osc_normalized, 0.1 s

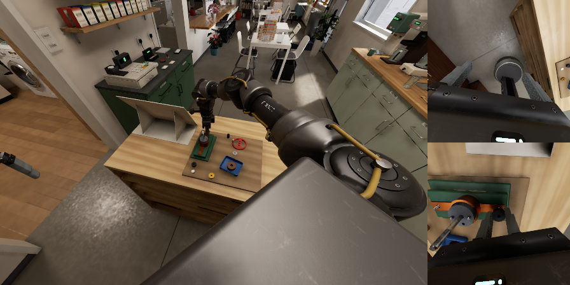R 654 -368 88, 0 0 -100, 83 -56 0, 26. L 549 315 360, 0 0 -100, 0 -100 0, 110. Head -35 49. Camera 115 -44 712, 53 -37 -76, -57 -82 0

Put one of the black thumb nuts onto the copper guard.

[-0.001, 0.001, -0.015, 0.000, 0.000, 0.000, 0.97, 0.000, 0.000, 0.000, 0.000, 0.000, 0.000, -1.00, 0.000, 0.000]
